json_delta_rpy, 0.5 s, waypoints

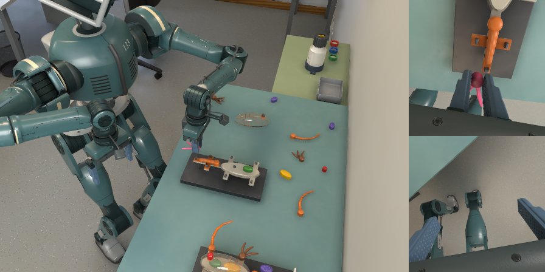R 329 -203 167, 0 -1 -100, 0 -100 1, 110. L 417 62 109, -1 1 -100, 33 -94 -1, 17. Base. Camera 997 -569 1014, -46 53 -71, 75 66 1

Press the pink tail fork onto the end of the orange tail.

{"right": {"position": {"x": 0.1, "y": 0.3, "z": 0.4}, "rotation": {"roll": 0.7, "pitch": -0.3, "yaw": 0.0}}, "left": {"position": {"x": 6.2, "y": -13.2, "z": -14.0}, "rotation": {"roll": -0.3, "pitch": -0.3, "yaw": 4.7}, "grip": 0.07}, "base": {"forward": 0.3, "left": 0.5, "turn_left": 0.0}}
